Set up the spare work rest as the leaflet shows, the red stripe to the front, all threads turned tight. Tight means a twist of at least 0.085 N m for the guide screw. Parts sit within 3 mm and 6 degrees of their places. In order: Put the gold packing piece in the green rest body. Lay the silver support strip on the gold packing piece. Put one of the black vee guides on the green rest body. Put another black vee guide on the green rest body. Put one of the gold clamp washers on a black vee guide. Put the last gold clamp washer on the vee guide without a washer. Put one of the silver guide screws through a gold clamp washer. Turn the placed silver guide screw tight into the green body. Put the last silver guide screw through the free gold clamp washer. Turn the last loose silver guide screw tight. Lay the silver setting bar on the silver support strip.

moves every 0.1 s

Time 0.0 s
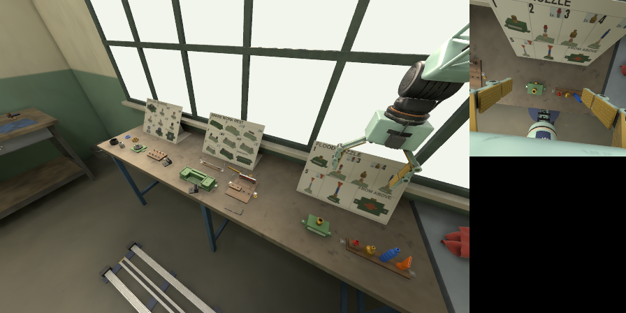C539 R622607356500600500587500451176e580452271

hold
B500501503
B500505512
B500511524
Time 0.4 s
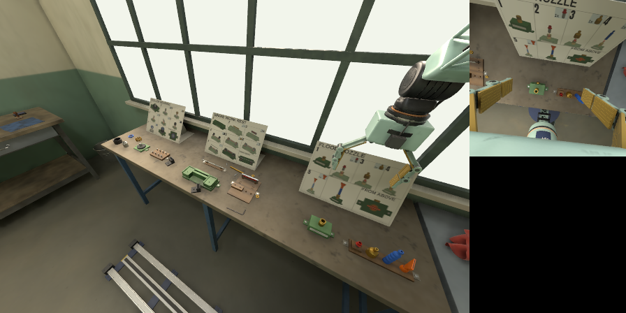C539 R622607356500600500587501451176e581452271

B500516536
B501520547
B502525556
B503529563
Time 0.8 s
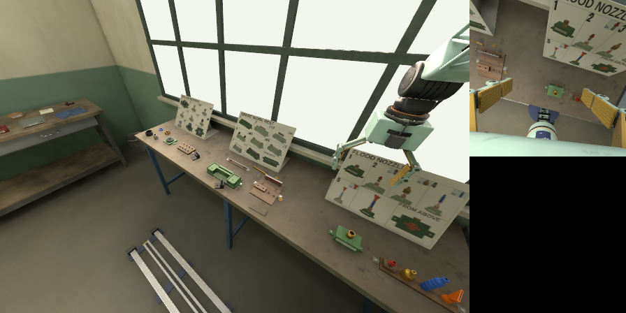C539 R622607356500600500587500451176e583452270

B505531569
B506533574
B508534577
B511533577
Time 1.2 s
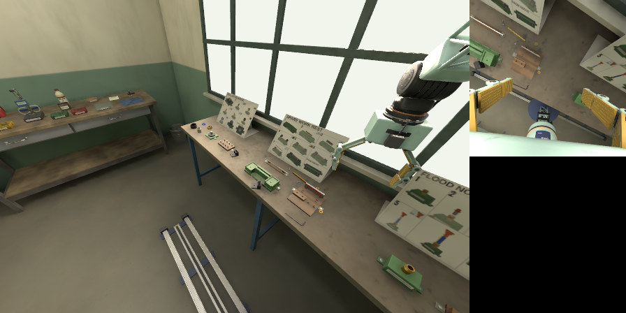C539 R622607356501600499587499451176e583452269

B513532575
B514529572
B514526567
B513523559
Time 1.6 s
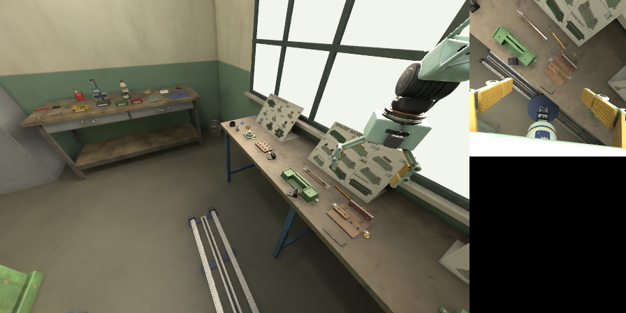C539 R622607356501600499587498451176e582452270

B512519550
B511514541
B508510530
B505506518
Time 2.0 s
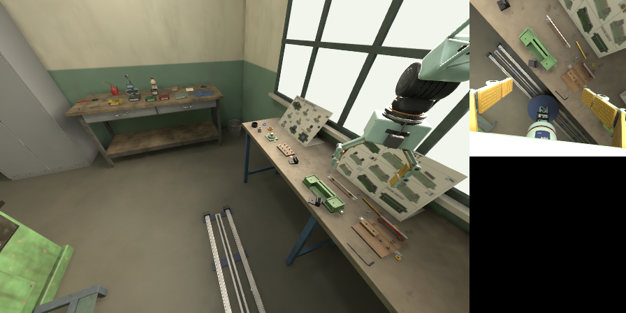C539 R622607356501600499587498451176e580452271

B502502507
hold
hold
hold
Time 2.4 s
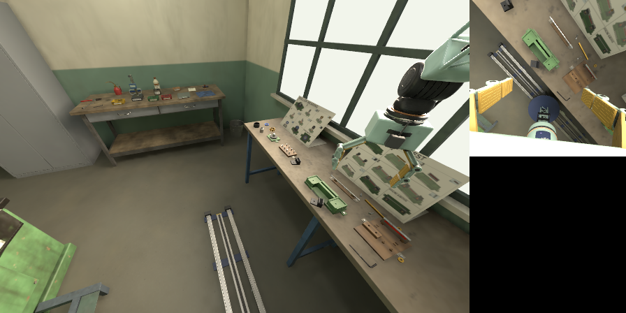C539 R622607356500600500587500451176e580452271

hold
hold
hold
R510509502500497500460
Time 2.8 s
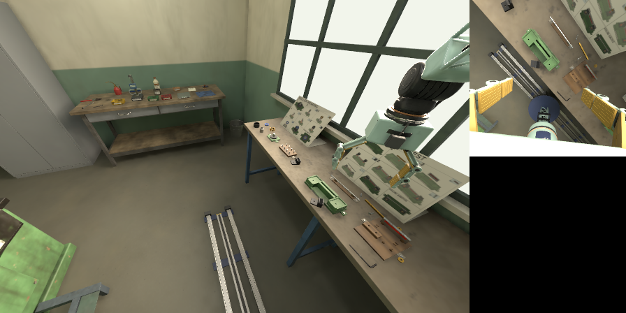C539 R622608356500600500587500451176e580452272

R521519504500493500460
R535532507500488500460
R543538507500485500500
R548543509501484499460
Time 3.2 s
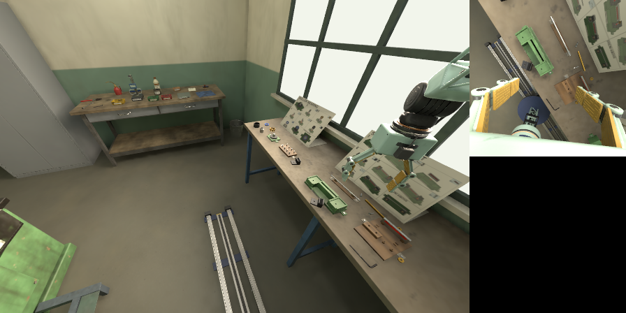C539 R638622359498600499595501469143e591459281

R548544508501484498460
R549544508501484498460
R550544509501484498460
R550544509502483498460
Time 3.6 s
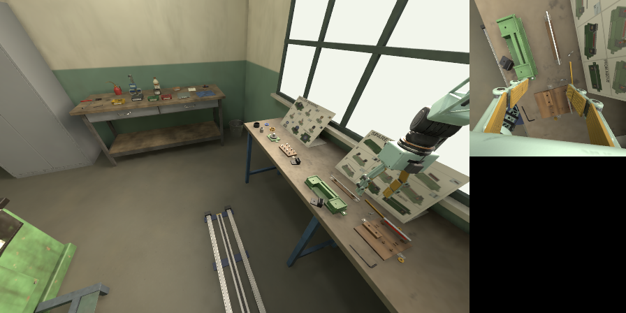C539 R659641362497600498600503494101e609472295

R548543508502484497460
R545541507502485497460
R540536507502487497460
R530526505502490497460
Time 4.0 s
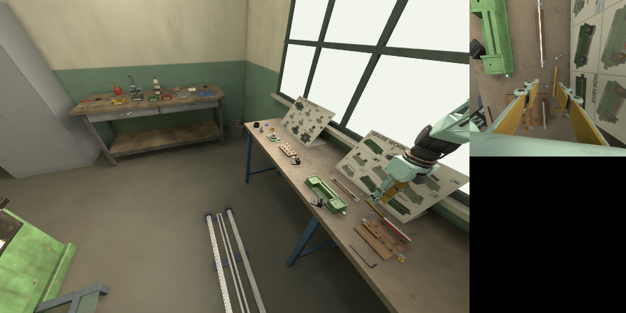C539 R677658366498600499599503515044e625487303

R520517504501493497469
R509507502
R503501501
hold
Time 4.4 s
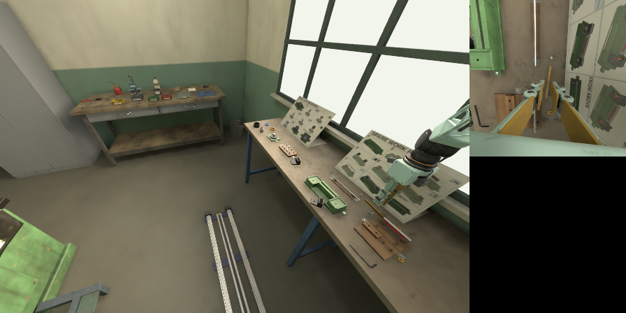C539 R681661366499600499598501520020e629491305

hold
hold
R500500500
hold
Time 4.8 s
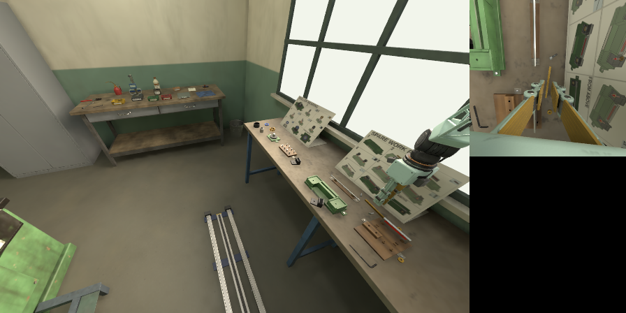C539 R681661366500600500598500520020e629491305

hold
R500508500500500500493
R501516499
R501522499
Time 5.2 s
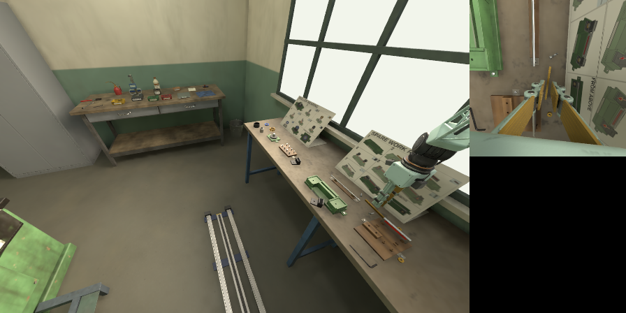C539 R681666366500600499598500520014e630493306

R501522499
R501519500
R500515500
R499508500
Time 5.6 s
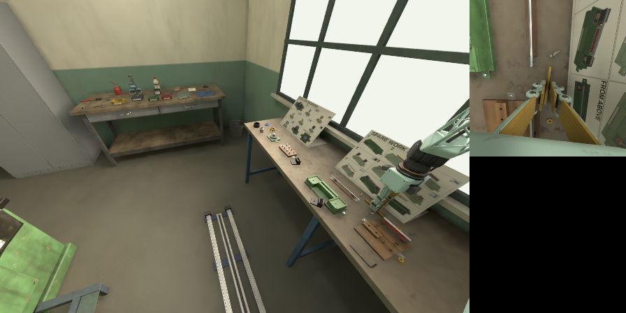C539 R682673366500600499598500520013e633498309

hold
hold
hold
hold
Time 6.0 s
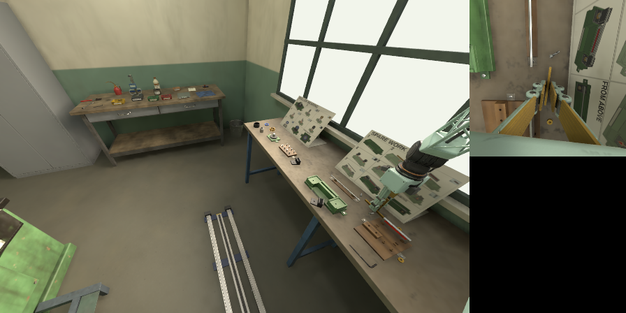C539 R681673366500600500598500520013e633498309

R500500500500500500487
hold
hold
hold
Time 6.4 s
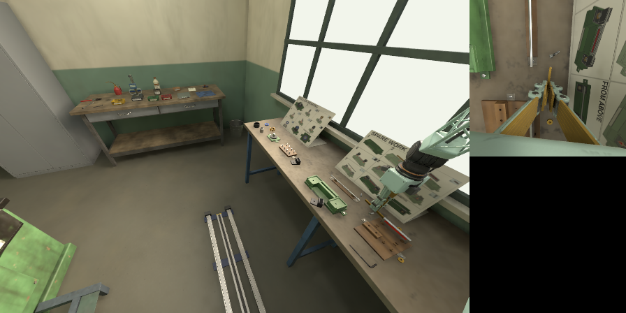C539 R682674366500600500598500520005e633498310

hold
hold
hold
hold
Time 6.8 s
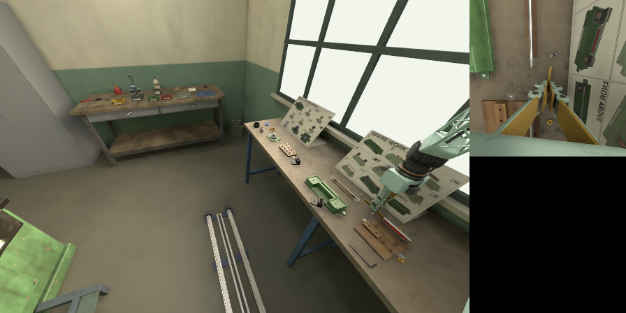C539 R682674366500600500598500520005e633498310

R500493500
R497485501
R481476508500498500500
R462473517500497500500
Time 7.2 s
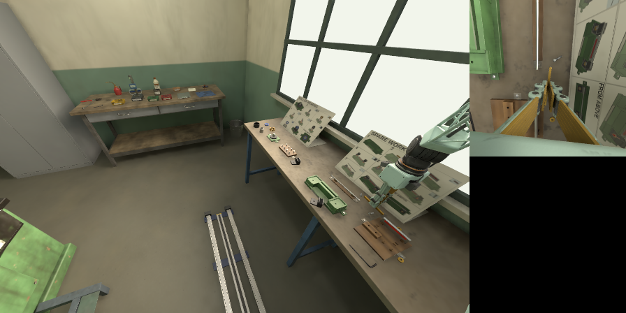C539 R676666368500600501598500521005e629494308

R448472523499497500500
R442476525499496501500
R440482527499496502500
R440487527500496502500
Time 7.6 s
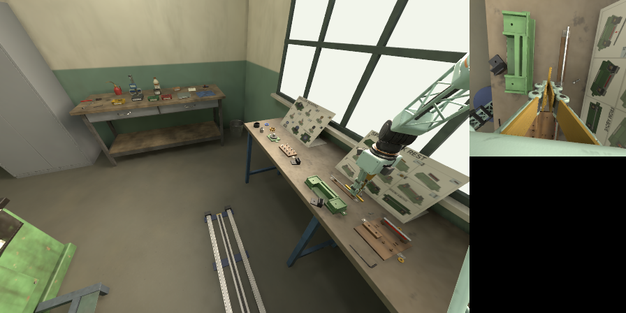C539 R651656380502600500596499527005e611485311

R442494526500496502500
R446499523500496502500
R460504518
R474506512501499502500
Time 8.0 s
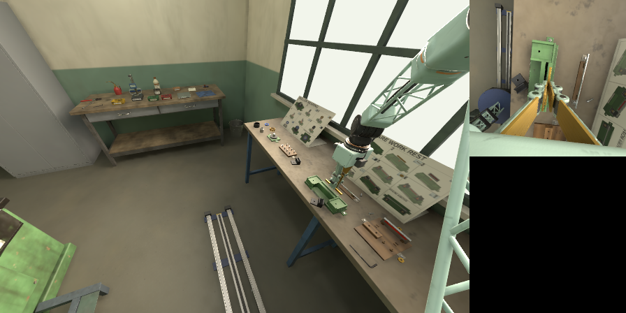C539 R632656388502600499595498531005e598484317

R488505506
hold
hold
hold
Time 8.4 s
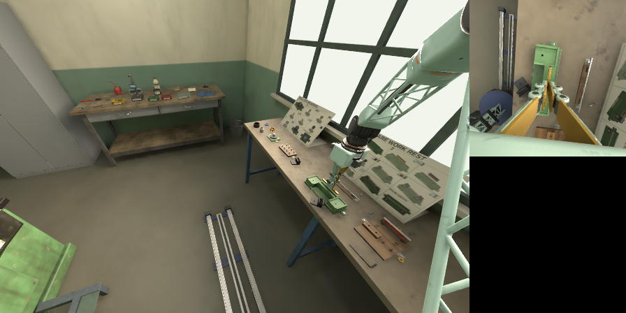C539 R629657389500600500595500531005e597484318

hold
R501506500
R501511500
R501512500
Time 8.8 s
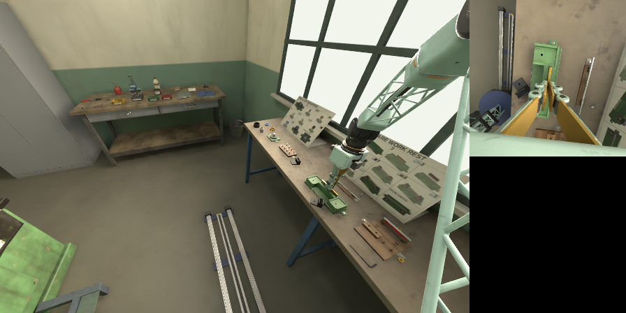C539 R629660389500600500595500531005e598486319

R500508500
R500504500
hold
hold
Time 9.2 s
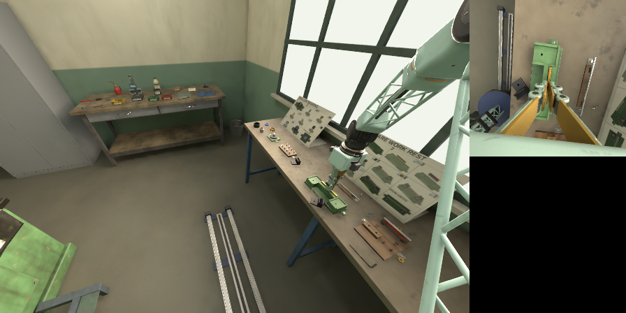C539 R629662389500600500595500531005e598487320

hold
hold
R501500500500500500510
R501500500500500500508
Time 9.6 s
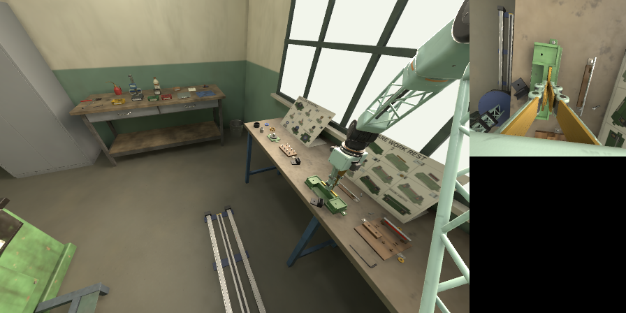C539 R629662389500600500595500531005e599487320

hold
hold
hold
hold
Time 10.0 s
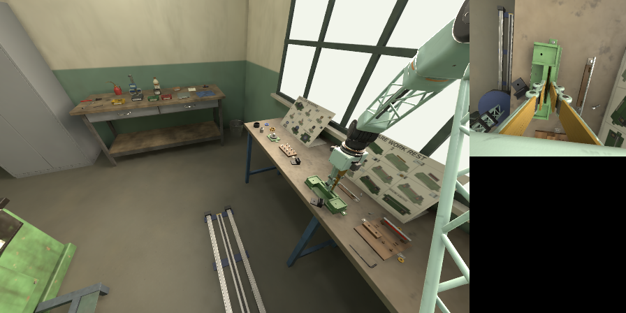C539 R629662389500600500595500531014e599487320

R500496500
R502491498500500500508
R516488483
R531488467
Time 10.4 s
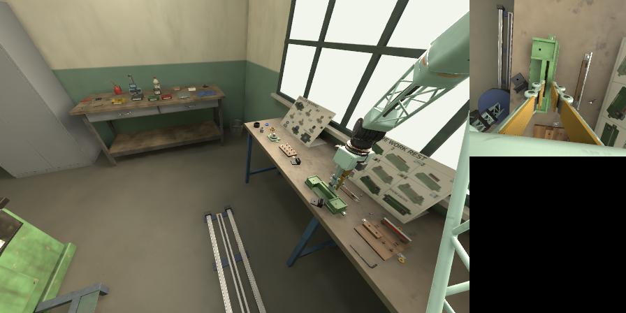C539 R634658384500600500595500531022e599484317

R542489456
R545490453
R547493451
R547495451
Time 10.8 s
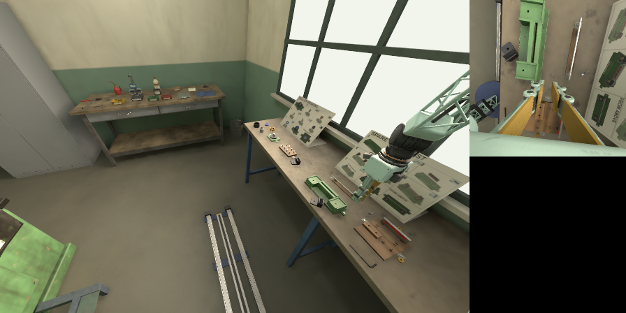C539 R654654364499600501595500531022e610479303

R547496451
R547498451
R545500453
R541501458
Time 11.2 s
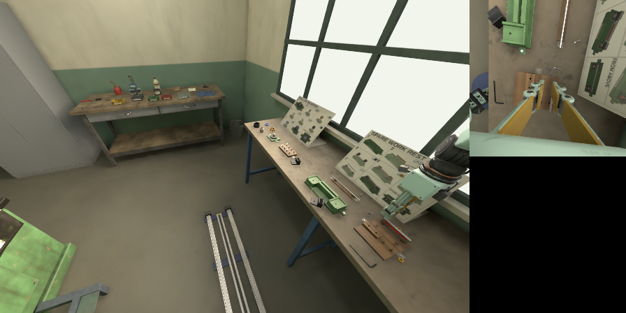C539 R673653343498600502595501531022e622476290

R531503468
R520503479
R509502491
hold
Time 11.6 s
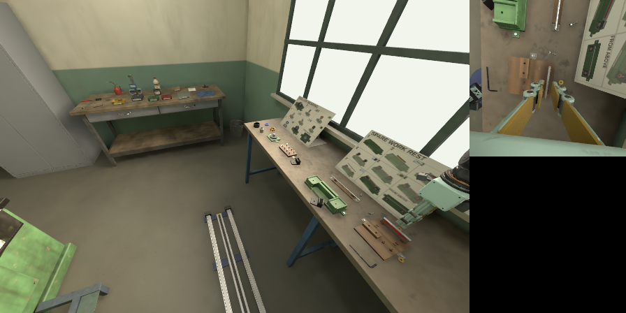C539 R681654335499600501595501531022e628477285

hold
R500500500
hold
hold
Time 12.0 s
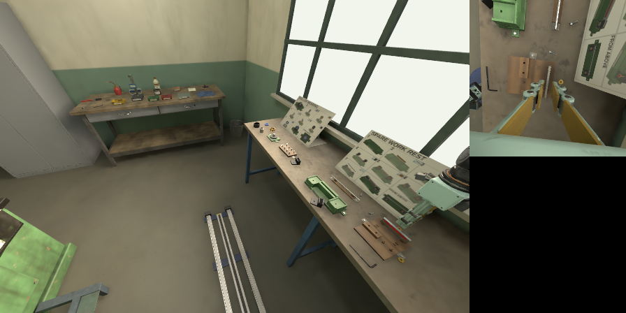C539 R681654335500600500595500531022e628477286

hold
R500508500
R500515499
R500519499
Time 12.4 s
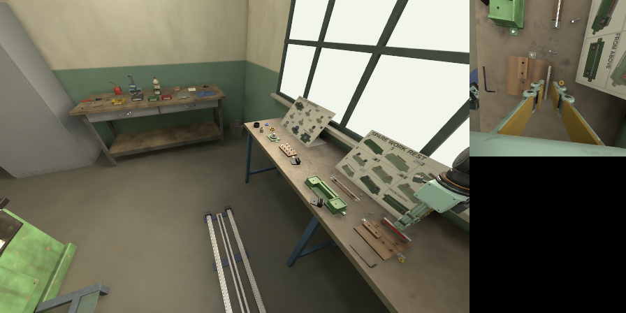C539 R681658335500600500595500531022e629478287

R500519499
R500520500
R500519499
R500511499
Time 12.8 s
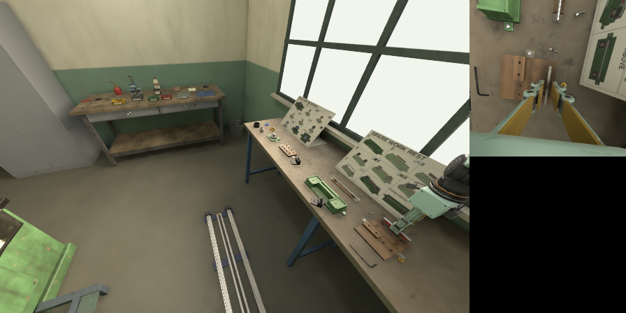C539 R681667335499600500595501531022e633483291

R500503500
hold
hold
hold
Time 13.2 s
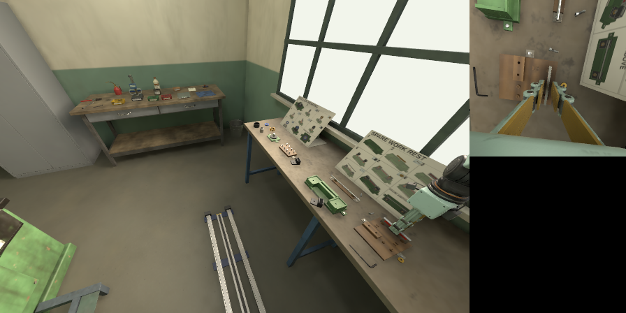C539 R681667335500600500595500531022e634484291

R500500500500500500478
hold
hold
hold
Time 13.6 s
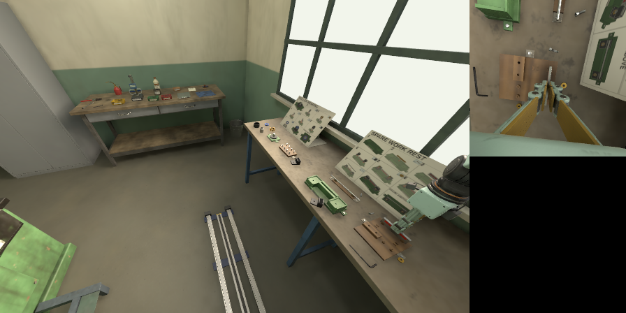C539 R681667335500600500595500531005e634484291

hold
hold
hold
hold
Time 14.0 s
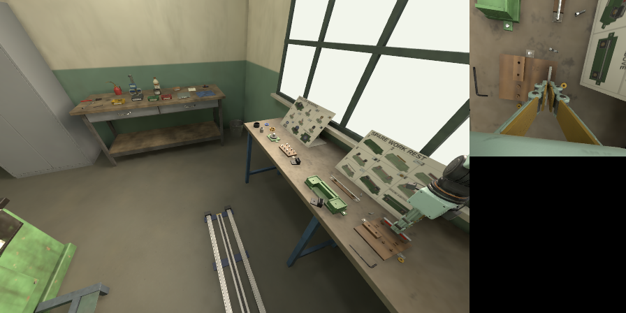C539 R681667335500600500595500531005e634484291

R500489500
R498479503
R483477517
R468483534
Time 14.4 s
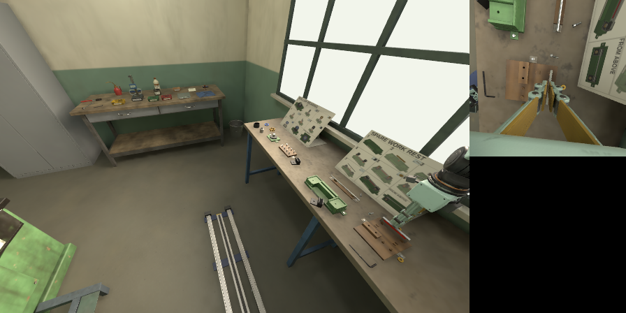C539 R676659340500600501595500531000e629480290

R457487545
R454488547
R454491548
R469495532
